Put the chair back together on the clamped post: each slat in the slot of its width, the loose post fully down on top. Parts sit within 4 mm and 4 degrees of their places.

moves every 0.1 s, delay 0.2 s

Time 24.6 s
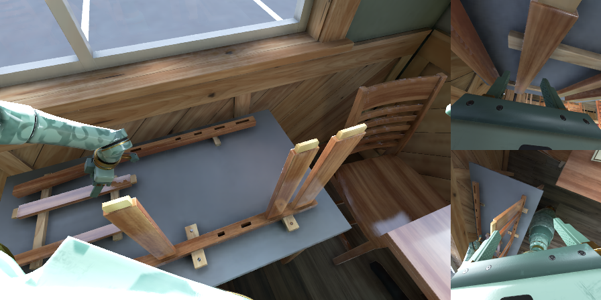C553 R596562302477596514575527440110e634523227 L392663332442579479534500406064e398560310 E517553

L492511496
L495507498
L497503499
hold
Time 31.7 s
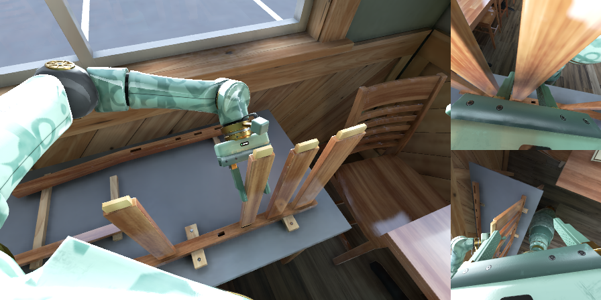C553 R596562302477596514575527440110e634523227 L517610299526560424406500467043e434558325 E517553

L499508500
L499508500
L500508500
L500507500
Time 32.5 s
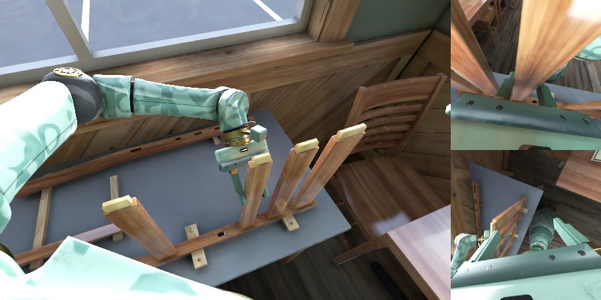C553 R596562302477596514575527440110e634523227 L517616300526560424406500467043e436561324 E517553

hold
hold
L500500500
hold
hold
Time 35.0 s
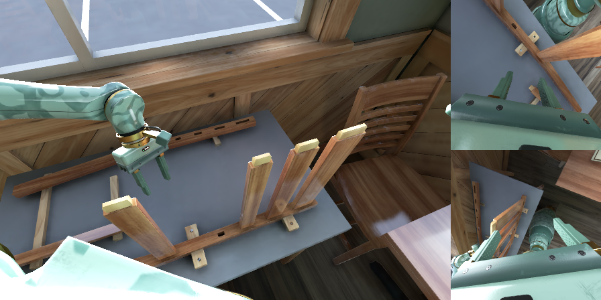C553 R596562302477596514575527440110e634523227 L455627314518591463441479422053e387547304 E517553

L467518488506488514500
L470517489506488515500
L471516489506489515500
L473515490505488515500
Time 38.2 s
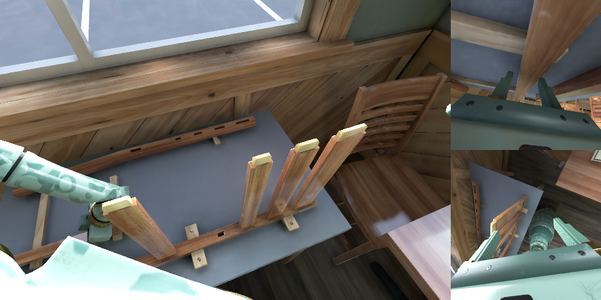C553 R596562301477596514575527440110e634523227 L399669293442579479533500406053e390566301 E517553

hold
hold
hold
L500499500500500500460
L500499500500500500460
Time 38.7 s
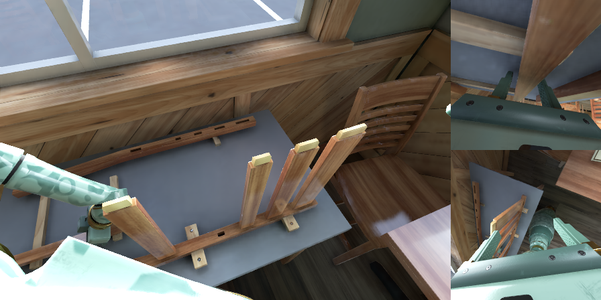C553 R596562301477596514575527440110e634523227 L398670293442579479533500406053e390566301 E517553

L500500500500500500460
L500500500500500500490
L500500500500500500490
L500500500500500500490
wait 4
L500494500
L500486500
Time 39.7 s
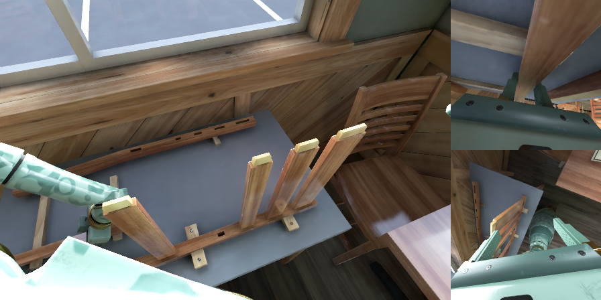C553 R596562301477596514575527440110e634523227 L398670293442579479533500406032e390566301 E517553

L501477500499501499500
L502470500498502497500
L504467501497504494500
L506467502496507492500
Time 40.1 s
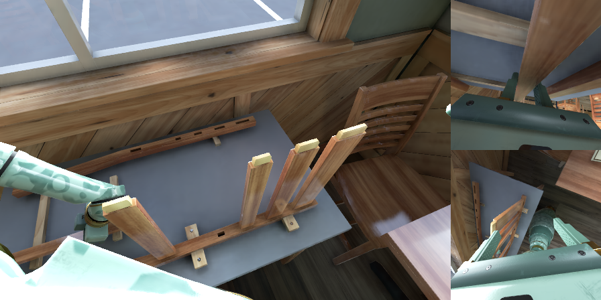C553 R596562301477596514575527440110e634523227 L399665293442579479533499405032e388563300 E517553

L510469504494509490500
L513472506493510488500
L516472508493510487500
L519471510493510486500
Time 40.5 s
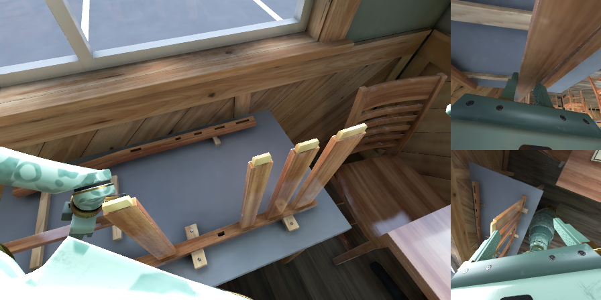C553 R596562302477596514575527440110e634523227 L401651295450584480523490403032e380553294 E517553

L523470512493510486500
L526469513493511487500
L529468514493511487500
L530468515493511486500
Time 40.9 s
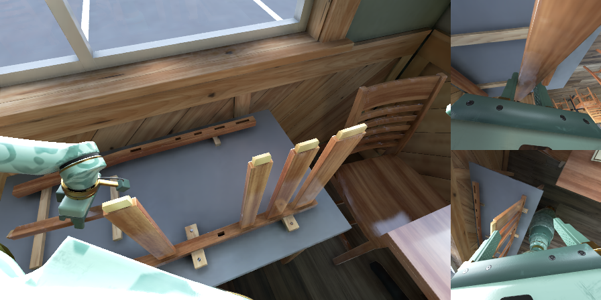C553 R596562302477596514575527440110e634523227 L409639299465591477505477403032e375546288 E517553

L533469516493510486500
L535469516493510486500
L537469516493511486500
L538470516494511486500
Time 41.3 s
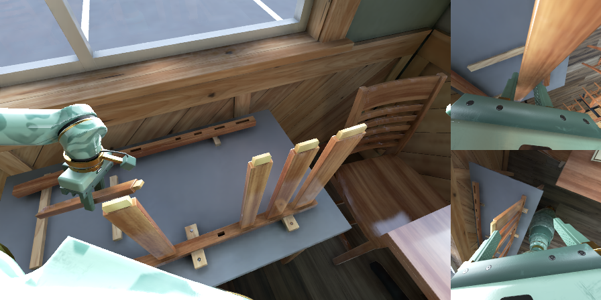C553 R596562302477596514575527440110e634523227 L422626305480594472484469406032e375543290 E517553

L539472516494511486500
L539473514493510486500
L540476513493510486500
L540478512494511486500
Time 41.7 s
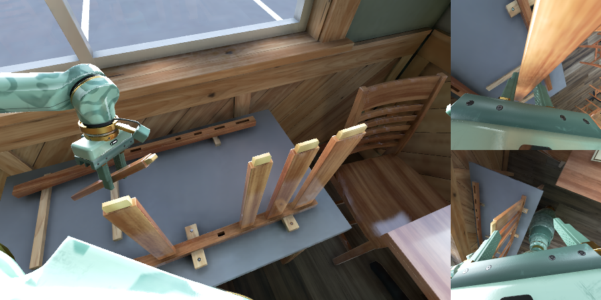C553 R596562301477596514575527440110e634523227 L438613312495594465462466414032e381542298 E517553

L539480510494511486500
L539483507494510486500
L538487504494510486500e522500519
L536489503494510486500
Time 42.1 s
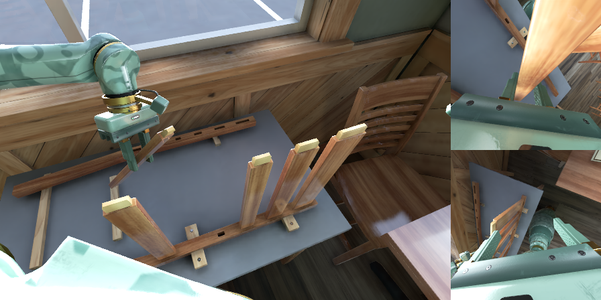C553 R596562301477596514575527440110e634523227 L455604317507589455442467425032e389541307 E517553

L534492501494511486500
L533496498493511486500
L531499495494510486500
L529502492494510486500
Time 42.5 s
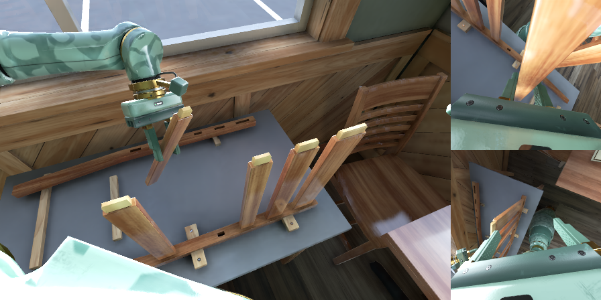C553 R596562301477596514575527440110e634523227 L471599318517582445426474438032e399542314 E517553

L527505489494510486500
L525508487494510486500
L522510483494510487500
L520511478495509489500
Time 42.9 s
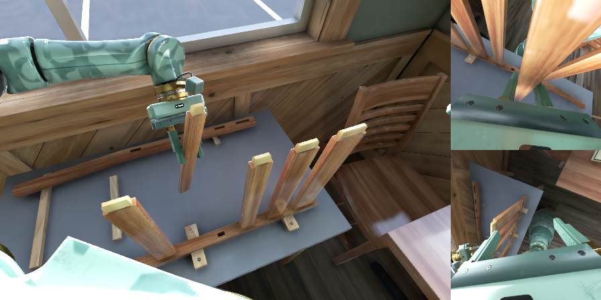C553 R596562301477596514575527440110e634523227 L484600315524571434413486453032e407547319 E517553

L518512475496506492500
L515511475497504495500
L510508479499502497500
L506504485
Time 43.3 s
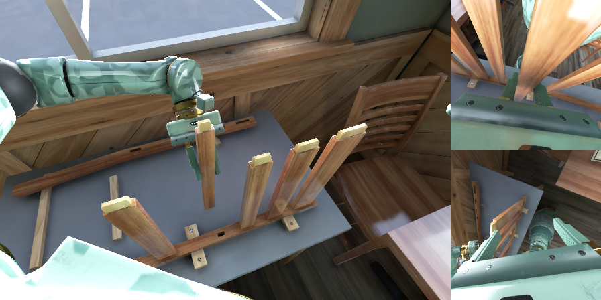C553 R596562301477596514575527440110e634523227 L492604307526562426406497465032e413554320 E517553

L503501492
hold
hold
hold
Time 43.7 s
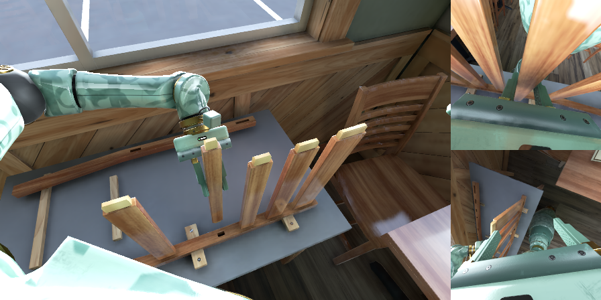C553 R596562301477596514575527440110e634523227 L496607300526560425406500467032e414557320 E517553

L502501493
L504502487
L505503485
L505503486
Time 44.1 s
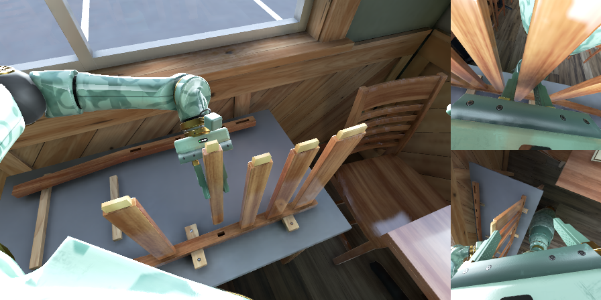C553 R596562301477596514575527440110e634523227 L496607298526560425406500467032e414558320 E517553

L504503488
L503504491
L501506495
L500507498
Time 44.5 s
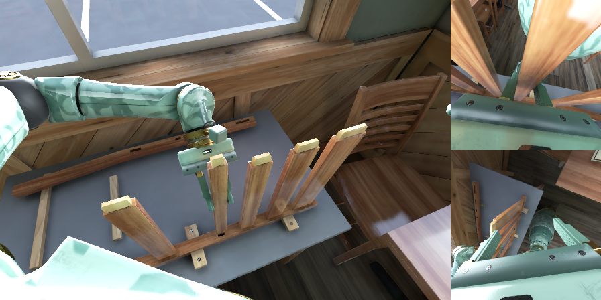C553 R596562301477596514575527440110e634523227 L498609293526560425406500467032e415560320 E517553

L500507500
L500507500
L500508500
L499508500
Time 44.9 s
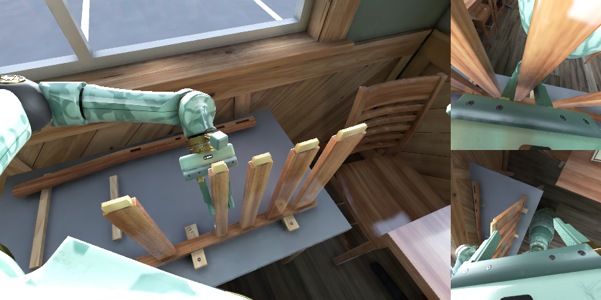C553 R596562301477596514575527440110e634523227 L499612292526560425406500467032e415561319 E517553

L499508499
L500507499
L500504500
L500501500
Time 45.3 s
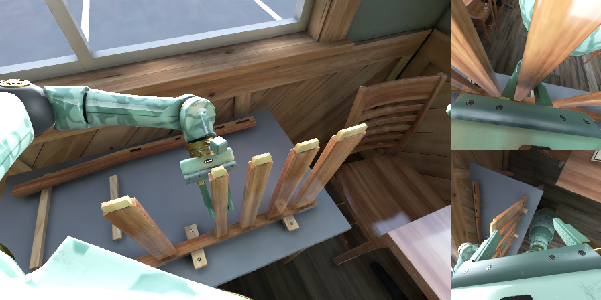C553 R596562301477596514575527440110e634523227 L498615292526560425406500467032e416563319 E517553

hold
hold
L500502500500500500521
hold
hold
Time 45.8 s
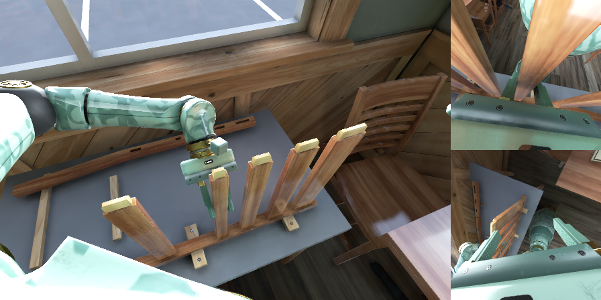C553 R596562301477596514575527440110e634523227 L499616292526560425406500467032e416563319 E517553

hold
hold
hold
L498496505500500500517
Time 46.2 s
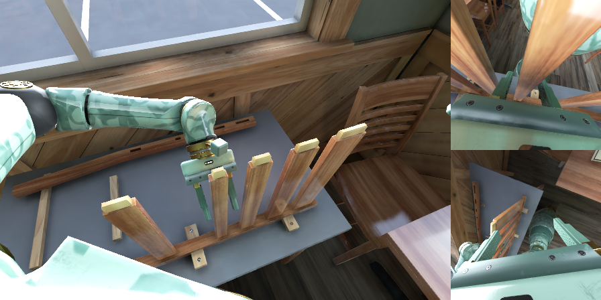C553 R596562301477596514575527440110e634523227 L499616292526560425406499467053e416564319 E517553

L495493512
L491490522500499500500
L487488530500497501500
L483487536501494503500
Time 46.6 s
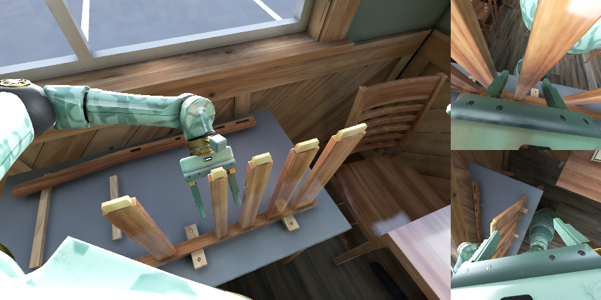C553 R596562301477596514575527440110e634523227 L498615295526560425406499467070e416562319 E517553

L480488538502491506500
L477492537503488508500
L475496535504485509500
L471500533504483509500
